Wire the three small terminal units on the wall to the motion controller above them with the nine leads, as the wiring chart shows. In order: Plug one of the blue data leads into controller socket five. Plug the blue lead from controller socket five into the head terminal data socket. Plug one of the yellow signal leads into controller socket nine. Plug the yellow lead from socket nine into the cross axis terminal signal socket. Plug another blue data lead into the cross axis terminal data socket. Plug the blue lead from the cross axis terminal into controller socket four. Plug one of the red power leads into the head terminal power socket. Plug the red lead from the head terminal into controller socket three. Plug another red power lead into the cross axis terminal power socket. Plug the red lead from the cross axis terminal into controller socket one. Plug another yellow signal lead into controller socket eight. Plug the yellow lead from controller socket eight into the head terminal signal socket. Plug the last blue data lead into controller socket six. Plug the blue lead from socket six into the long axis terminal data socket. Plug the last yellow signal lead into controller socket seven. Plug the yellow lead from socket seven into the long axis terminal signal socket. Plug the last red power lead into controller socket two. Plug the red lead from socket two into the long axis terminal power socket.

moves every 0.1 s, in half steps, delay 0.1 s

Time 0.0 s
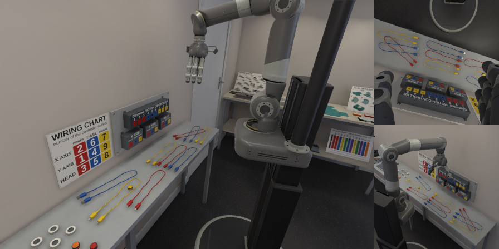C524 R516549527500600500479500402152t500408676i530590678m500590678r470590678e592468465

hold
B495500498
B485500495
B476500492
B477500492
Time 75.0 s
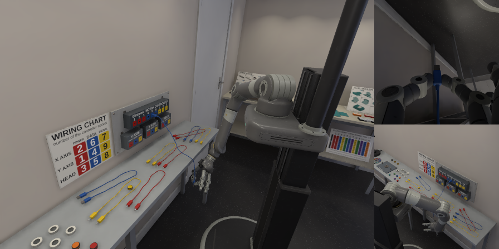C524 R526718512446575461550491414008t500484675i530598675m500515677r470606672e589572553

R560442510r500497502e556444515
R560430515r500495503e540426514
R560422517500498500500
R555414519503492497500r500499500
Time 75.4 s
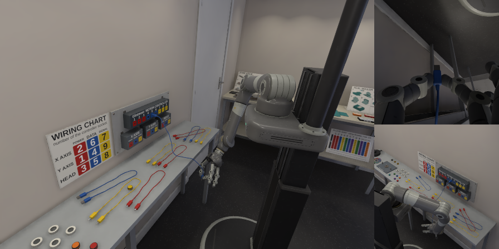C524 R539705514446575461550491414008t500484675i530595676m500515677r470603673e601559557

R546404521509482490500
R529402522515472484500r500499500e438358491
R514406521521468479500r500497501e415358476
R507408519523466480500e395358459
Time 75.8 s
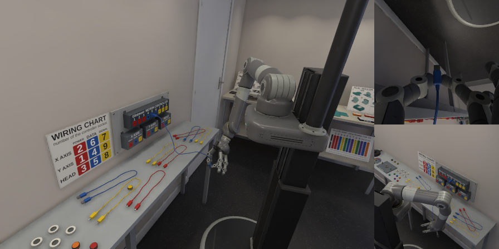C524 R550687518454580461557493418008t500484675i530595676m500515677r470601674e599532557

R505406518525462481500r500496502e389362440
R504406520527462479500
R497408522531460482500
R489412522530458484500
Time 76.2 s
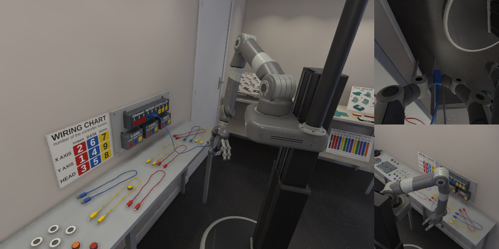C524 R553664524479593471578498437008t500484675i530595676m500515677r470597676e578501545

R480418523530458484500e410404384
R469422526531456487500e429420384
R459428529532454491500e436434384
R448436532531454493500e443448388
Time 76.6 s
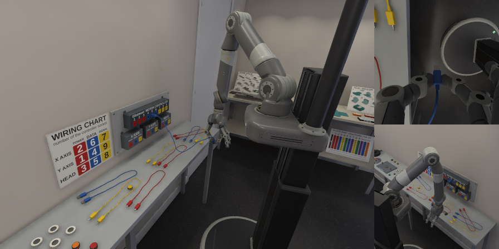C524 R550646530496599490594500465008t500484675i530595676m500515677r470596676e561479521

R440440532531452493500e452460393
R437440533533452496500
R439440533534452500500
R442442532532452504500
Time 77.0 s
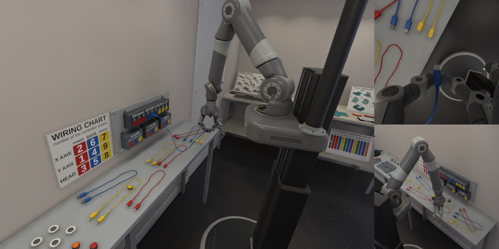C524 R538632537499599513600501501008t500484675i530595676m500515677r470596676e551469499

R442444532531452508500
R441448534531452510500
R441460536529452513500
R438476537528454517500
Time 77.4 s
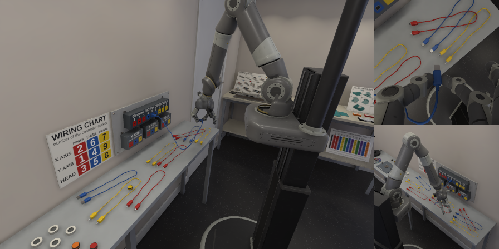C524 R525619545486593534593501538008t500484675i530595676m500515677r470596676e553464487

R434498538527456521500
R425524538524456524500
R420546536519460525500
R422562534515464526500
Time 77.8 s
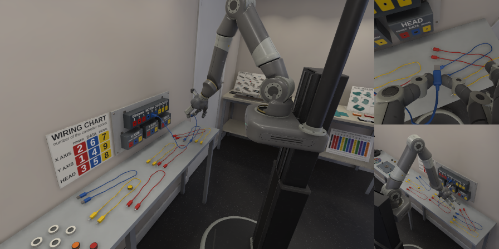C524 R510618554460581542574501568008t500484675i530595676m500515677r470596676e554468499

R427570532511470524500e463598598
R430570529507476523500e468600584
R435562528507480519500e475590566
R443552528505488512500
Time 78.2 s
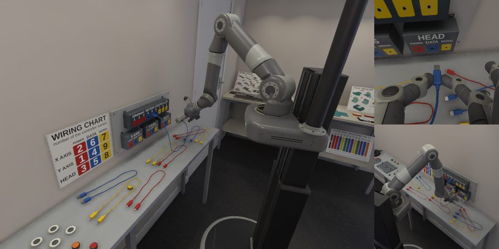C524 R493632562438569537555505583008t500484675i530595676m500515677r470596676e546488519

R453540523500496506500
R466526515
R481514509
R492506504500500500500
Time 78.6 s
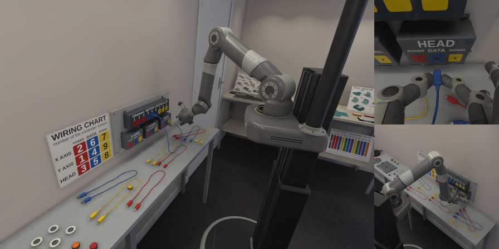C524 R482641567432564535550506586008t500484675i530595676m500515677r470596676e542500525

hold
hold
hold
R500500500t500527486m500455471r500499500
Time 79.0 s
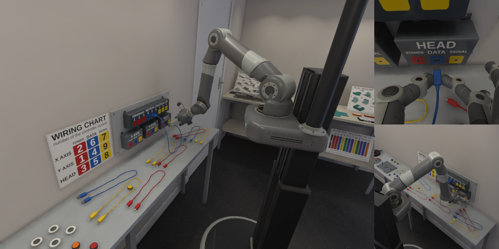C524 R481642567432564535550506586008t500484675i530595676m500515677r470595676e542501526

hold
R498500499502500501500
R497502501504502499500
R495502503507502498500
R493500502509502499500
R494500500509502499500
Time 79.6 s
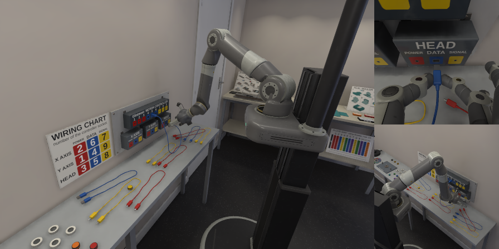C524 R480642568433564537551503586008t500484675i530595676m500515677r470595676e540501524

R496502501507502498500
R493502502507502498500
R491500503
R491500503
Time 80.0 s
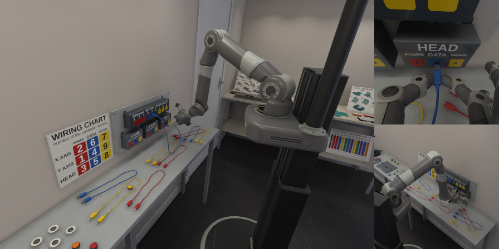C524 R479642568434563541552499586008t500484675i530595676m500515677r470595676e537502522

R490500505
R490500505
R488500505
R487500507
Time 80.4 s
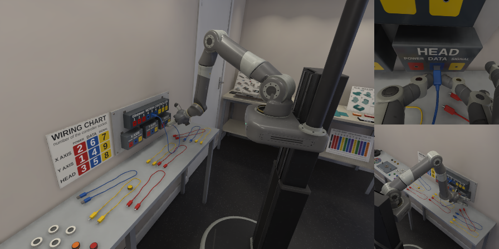C524 R477642569434562542552497585008t500484675i530595676m500515677r470595676e536503521

R487500508
R485500508
R482500509
R478500510
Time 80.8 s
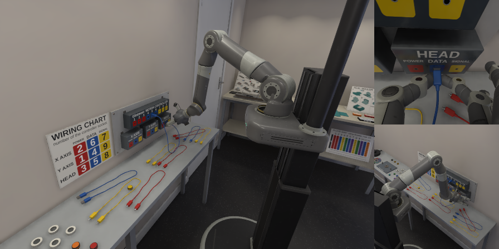C524 R476642570434563542552497585008t500485675i530595676m500515677r470595676e536503521

R476498511
R480500511t500528485m500456473
R482500511502500501500
hold
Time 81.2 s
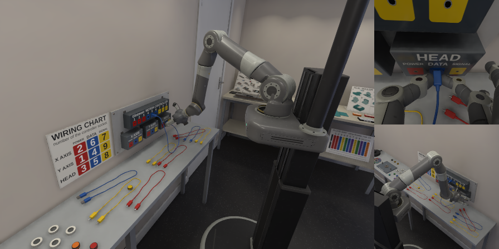C524 R475642570435563542552497585008t500485674i530595676m500516677r470595676e535503521

hold
hold
hold
R487500508
R492500504e495502496
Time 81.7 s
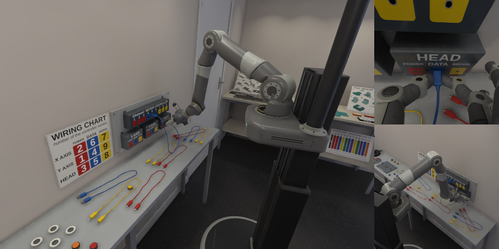C524 R475642570435563542552497585008t500485674i530595676m500516677r470595676e535503521

R497500503e495500496
R500500500t500521490m500465482
Rt500507497m500487495
Rt500499500m500501500
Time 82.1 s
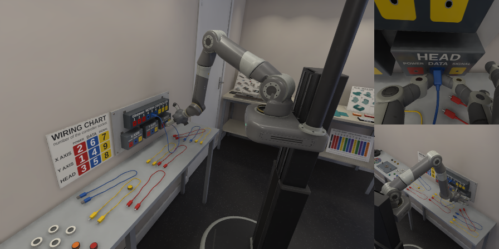C524 R475642570434562543552497585008t500485674i530595676m500516678r470595676e535503520

Rt500498500m500501500
R500500500
R510490495
R525478487498500499500m500500499
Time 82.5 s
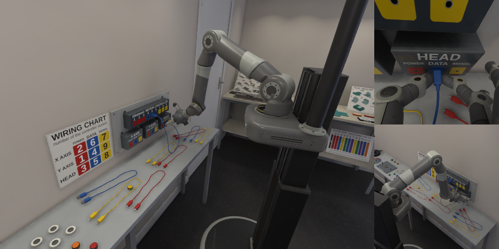C524 R476642570434562542552497585013t500482675i530595676m500518678r470595676e535503520

R549474476497500495500
R568474464496500492500t500499499m500500499
R583480457493500489500t500498500i500512494m500502500r500512494e528450486
R589484450490500484500t500496501i500520489m500502501r500517491e527448479
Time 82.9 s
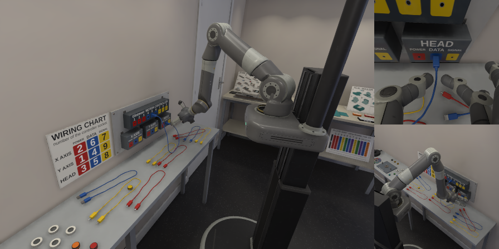C524 R485637565436565541552497585013t500482674i530595676m500518677r470595676e539495519

R582484431486500479500i500520488r500520488e526440464
R570484411483498474500i500520485r500521485
R552482393482498469500t500498501
R534482383481496467500i500509493m500499500
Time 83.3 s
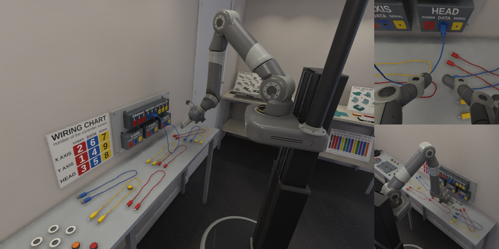C524 R505633546449579533551497586018t500479675i530619662m500520678r470619662e545482511

R524484377479496466500t500500501
R511488376479496466500
R481496379480496464500t500504499i500498502m500494498r500499501
R449506388480494464500t500501500i500499500m500499500r500500499
